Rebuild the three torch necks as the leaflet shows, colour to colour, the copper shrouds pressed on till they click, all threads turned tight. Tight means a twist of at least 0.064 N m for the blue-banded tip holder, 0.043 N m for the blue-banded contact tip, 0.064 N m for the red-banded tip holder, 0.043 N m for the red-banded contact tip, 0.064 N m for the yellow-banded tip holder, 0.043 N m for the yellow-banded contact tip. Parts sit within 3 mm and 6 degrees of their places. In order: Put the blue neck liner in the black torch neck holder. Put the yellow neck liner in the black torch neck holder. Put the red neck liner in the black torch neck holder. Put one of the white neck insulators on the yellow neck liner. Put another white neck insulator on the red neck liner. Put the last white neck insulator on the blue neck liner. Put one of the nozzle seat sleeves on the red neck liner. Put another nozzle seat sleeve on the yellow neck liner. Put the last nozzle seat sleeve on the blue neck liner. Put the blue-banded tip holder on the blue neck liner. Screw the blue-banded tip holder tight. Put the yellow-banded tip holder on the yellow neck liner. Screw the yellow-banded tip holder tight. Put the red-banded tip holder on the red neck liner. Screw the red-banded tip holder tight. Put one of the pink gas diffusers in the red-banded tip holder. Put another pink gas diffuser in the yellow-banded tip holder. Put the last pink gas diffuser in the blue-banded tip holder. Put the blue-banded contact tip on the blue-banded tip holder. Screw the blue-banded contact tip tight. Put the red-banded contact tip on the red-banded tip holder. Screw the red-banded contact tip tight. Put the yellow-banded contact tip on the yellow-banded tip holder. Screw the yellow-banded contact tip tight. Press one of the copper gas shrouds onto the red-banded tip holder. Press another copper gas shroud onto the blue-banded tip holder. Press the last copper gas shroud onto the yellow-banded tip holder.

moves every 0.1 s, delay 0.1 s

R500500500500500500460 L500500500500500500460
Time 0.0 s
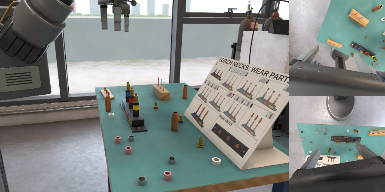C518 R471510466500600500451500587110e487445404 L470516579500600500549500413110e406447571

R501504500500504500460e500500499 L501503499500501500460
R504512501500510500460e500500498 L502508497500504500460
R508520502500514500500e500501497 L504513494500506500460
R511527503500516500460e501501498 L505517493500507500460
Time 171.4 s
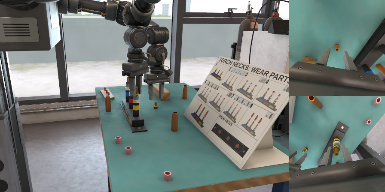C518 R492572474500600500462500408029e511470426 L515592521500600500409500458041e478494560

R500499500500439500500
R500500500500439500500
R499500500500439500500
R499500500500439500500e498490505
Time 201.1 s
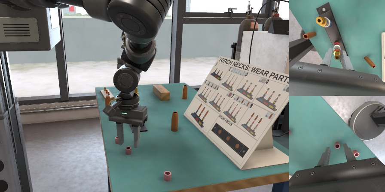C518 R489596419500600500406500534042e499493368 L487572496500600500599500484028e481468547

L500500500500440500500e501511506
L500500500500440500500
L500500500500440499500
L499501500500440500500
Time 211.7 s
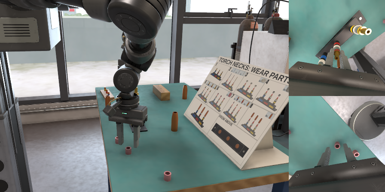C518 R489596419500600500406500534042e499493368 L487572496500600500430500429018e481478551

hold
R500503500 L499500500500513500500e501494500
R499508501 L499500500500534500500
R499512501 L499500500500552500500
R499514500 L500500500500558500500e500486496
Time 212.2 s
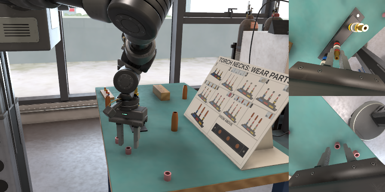C518 R488598419500600500406500534042e499495369 L487572496500600500412500452018e481475550

R500512500 L500500500500560500500
R500509500 L500500500500559500500
L500500500500560500500
R500501500 L500500500500559500500e499485491
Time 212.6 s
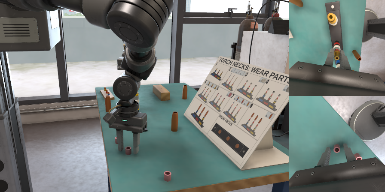C518 R488602419500600500406500534042e499498369 L487572496500600500405500530018e481471548

L500500500500560500500
L500500500501560500500
L500500500500561499500
L500500500500560500500
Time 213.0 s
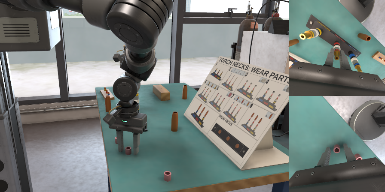C518 R488603419500600500406500534042e499498369 L487572496500600500456500590018e480465545

R500500500 L500500500500560500500
L500500500500560500500e499493495
L500500500500560500500
L500500500500560500500e500500500
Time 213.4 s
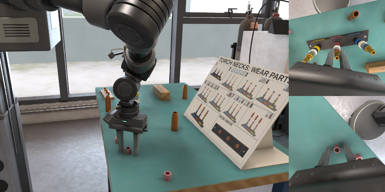C518 R488603419500600500406500534042e499498369 L487572496500600500536500593018e480462542

L500500500500559500500
L500500500500560500500e500500500
L500500500500560500500e500501500
L500500500500560500500
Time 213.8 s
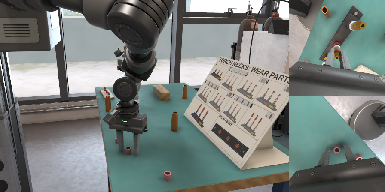C518 R488603419500600500406500534042e499498369 L487572496500600500592500538018e480462542

L500500500500560500500e501503503
L499500500500560500500
L499500500500561500500e501504504
L500500500500560500500
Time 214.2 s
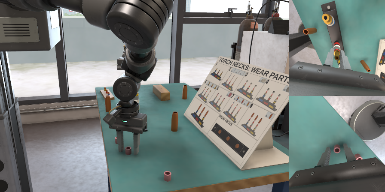C518 R489603419500600500406500534042e499498369 L487572496500600500591500459019e480462542

L500500500500560500504
L500500501500560500500
L499500500500549500500
L499500500500527500500
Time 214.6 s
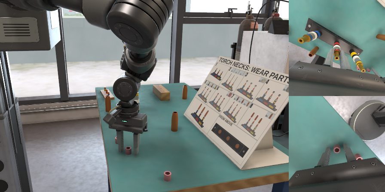C518 R488603419500600500406500534042e499498369 L487572496500600500534500406019e479459540

hold
hold
hold
hold
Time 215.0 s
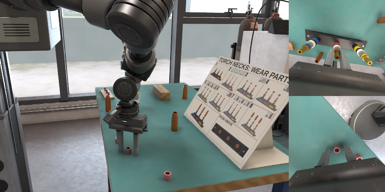C518 R488603419500600500406500534042e499498369 L487572496500600500520500402018e479459540

hold
R500500500500500500473 L500500500500500500518
hold
hold
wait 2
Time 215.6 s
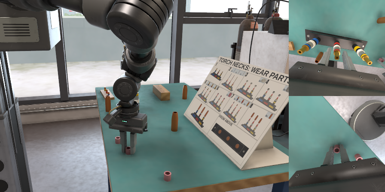C518 R489603419500600500406500534019e499498369 L487573496500600500520500402036e479459540

hold
R499497500 L500497500500497500500
R499491500500499500500 L500491500500491500500
R500483506500496500500 L500483501500487500500
R500473515500493500500 L500474501500485500500
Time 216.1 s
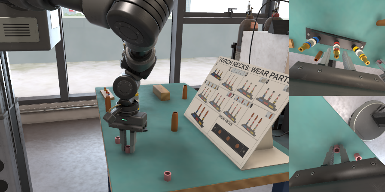C518 R488599419500600500405500532019e499496369 L487569496500600500530500405036e479457541

R500465527500490500500e518475527 L497471505500485500500
R500460537500489500500 L493474513500485500500
R499458543499489501500 L486481526500485500500
R499459546499490501500 L479486538500485500500
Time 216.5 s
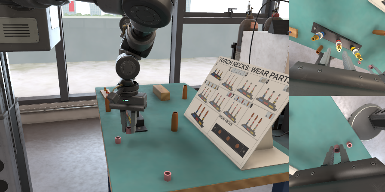C518 R488585432500600500402500519019e507486382 L485559501500600500549500413036e476450547

R499460548499490500500 L473493547500485500500
R499462549500490500500 L470500551500485500500e490496547
R499463550500489500500 L470509551500485501500e490503546
R500465550500489500500 L471517550500485501500e491518549
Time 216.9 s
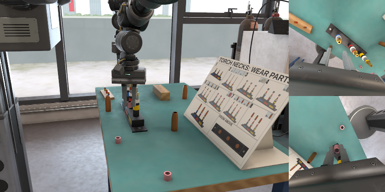C518 R488569451500600500400500505019e512474402 L474559520501600500566500425036e473448565

R500468552500490500500 L473525548500485501500e491534552
R500472555500490500500 L474529547500484500500e487546558
R499478557500490500500 L475532545500485500500e483547554
R499484559500489500500 L475534543500485500500e478549551
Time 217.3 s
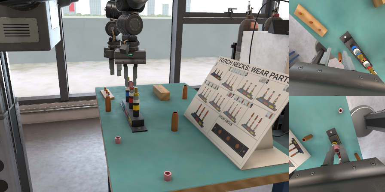C518 R488558472500600499400500491019e511464422 L463569538500600499580500440036e467463587

R499490557501489500500 L476536540501485500500e473553549
R499497551501489500500 L478536537501485500500e469551546
R500504540501490500500 L482534531501485500500e471541535
R500511527500491500500 L487531522500485500500e477529524
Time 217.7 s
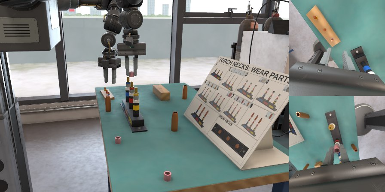C518 R487556493500600500403500476019e507463440 L454584553500600500591500458036e456482605

R500515515500493500500 L493525513500488499500e484523513
R500514505 L497517505500493499500e489519508
R501509500 L499510501e494513503
R500505499 Le498506500
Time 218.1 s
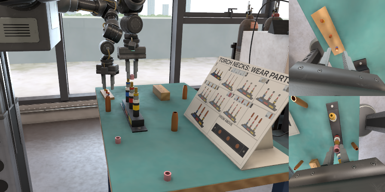C518 R487561497500600500405500470019e506467445 L452591556500600500595500469036e451490609

hold
hold
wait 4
R500502499
R499504499500499500500
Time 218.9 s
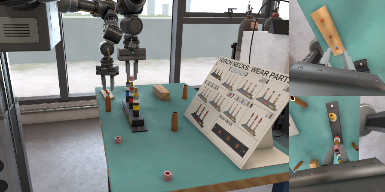C518 R487562497500600500405500470019e506467445 L452592556501600500595499469036e451490609

R499505499500492500500
R500504499500485500500
R501502500500481500500
R500501501500480500500
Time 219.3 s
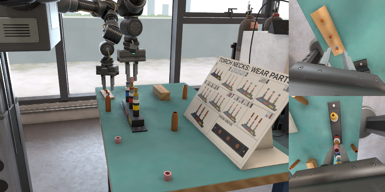C518 R487564496500600500409500458019e506468445 L452592556501600500595499468036e451490609

R499501500500480500500
R499501500500480500500e498494503
R500500500500480500500
R500500500500481500500
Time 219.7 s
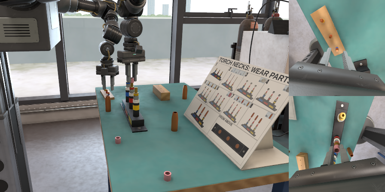C518 R487564496500600500424500435019e506466446 L452592556501600500595499469036e451490609

R500500499500487500500
hold
hold
R500500500
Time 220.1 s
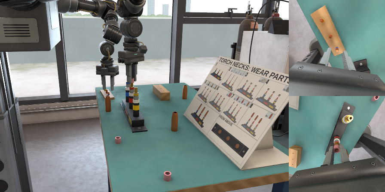C518 R487564496500600500435500424019e506465446 L452592556501600500595499469036e451490609

hold
R500502500
R500506500
R500509500
R500510500
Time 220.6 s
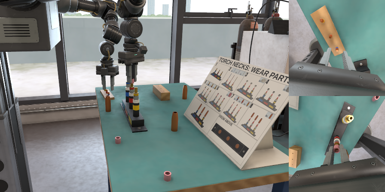C518 R487566496500600500435500424019e506467446 L452592556501600500595499469036e451490609

R500509500
R500506500
R500503500
hold
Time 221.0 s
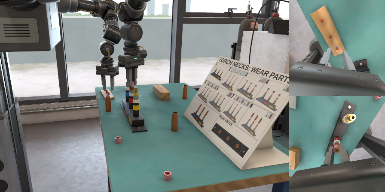C518 R487569496500600500435500424019e506469447 L452592556501600500595499469036e451490609

hold
hold
R500500499500500500523
hold
hold
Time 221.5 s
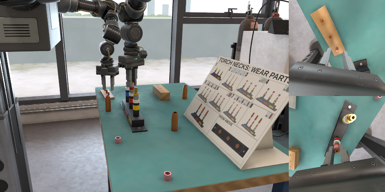C518 R487569496500600500435500424031e506469447 L452592556501600500595499469036e451490609

hold
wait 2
R499497500
R499492500
R500485499
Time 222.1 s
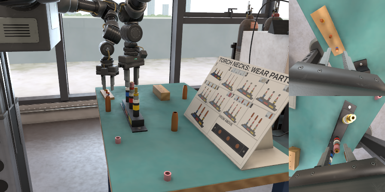C518 R487568496500600500435500424042e506468447 L452592556501600500595499469036e451490609

R501478497
R503478489
R508483476
R512491460e509489461
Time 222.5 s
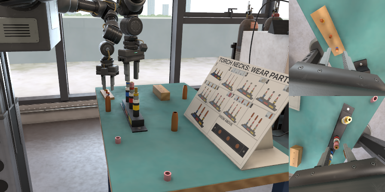C518 R488560494500600500435500424042e507463441 L452592557501600500595499469036e451490609

R516497449e510492450
R517502443e509498445
R518505442e507501441 L500500499
R517507442e504503440
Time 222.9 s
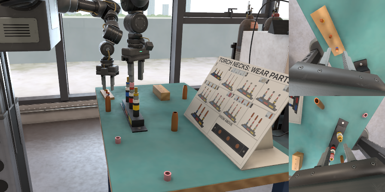C518 R494560474500600500435500424042e510461420 L452592556501600500595499469036e451490609

R516509443e500504442 L500500500
R515511442
R515513442
R514515442
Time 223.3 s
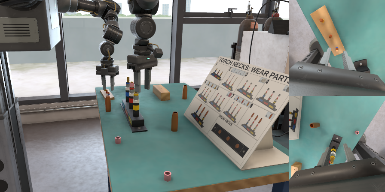C518 R501563452500600500435500424042e510464397 L452592556501600500595499469036e451490609

R513518443
R512520444e484513446
R512521445e481519448
R512522446500500500500e478522449
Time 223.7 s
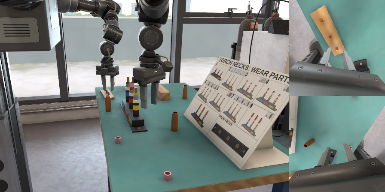C518 R506571429500600500435500424042e504470375 L453592556501600500595499469036e451490609

R513523445
R514524446e474522457 Le500500501
R514524447e474522462 Le500500501
R513525449
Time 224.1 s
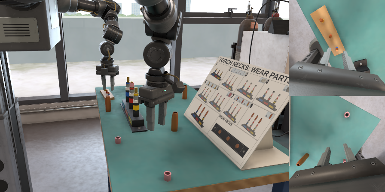C518 R511580408500600500435500424042e494479357 L453592556501600500595499469036e451490609

R513526451
R511526459
R508524469
R505521481
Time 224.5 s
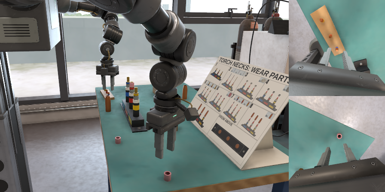C518 R516590390500600500435500424042e487484350 L452592556501600500595499469036e451490609

R503515491
R500510498
hold
hold
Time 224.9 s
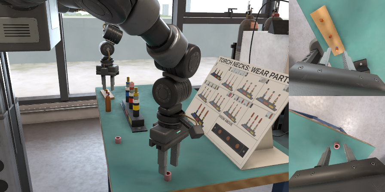C518 R517596386500600500435500424042e487487350 L453592556501600500595499469036e451490609

hold
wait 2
R501505501
R501511502
R500514502
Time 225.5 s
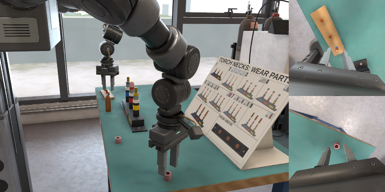C518 R517597387500600500435500424042e488488351 L452592556501600500595499469036e451490609

R500514501
R500511500
R500507500e498507499
Re497506498
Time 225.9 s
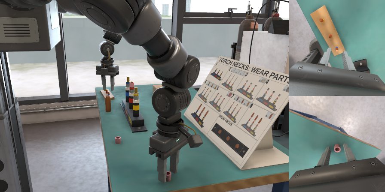C518 R517602387500600500435500424042e488491352 L453592556501600500595499468036e451490609

hold
hold
R500500500
hold
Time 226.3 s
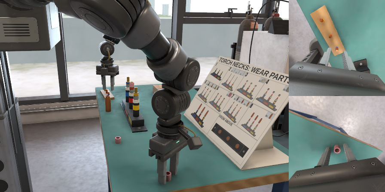C518 R517603387500600500435500424042e488492351 L453592556501600500595499469036e451490609

hold
R500500500500500500473
hold
hold
hold
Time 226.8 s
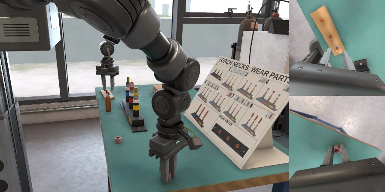C518 R517603387500600500435500424019e488492351 L452592556501600500595499469036e451490609

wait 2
R500496500
R499491501
R498483506
R495475515
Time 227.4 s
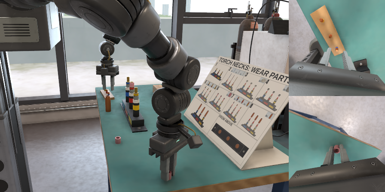C518 R517600387500600500435500424019e487490351 L453592556501600500595499469036e451490609

R493468527
R490463537
R489461544
R487462547e519480521
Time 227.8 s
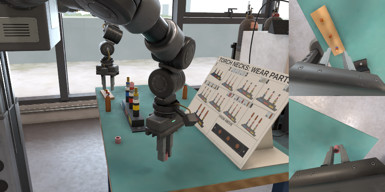C518 R514588398501600500435501424019e491485353 L452592556501600500595499469036e451490609

R486464548
R486465549
R487466549
R486468550e523478542
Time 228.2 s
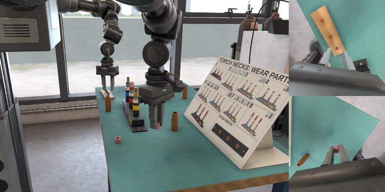C518 R509573417501600500435500424019e499477365 L452592556500600500595499469036e451490609

R485470552e523470549
R485472553e521469552
R485475554e517476555
R485479556e514482557
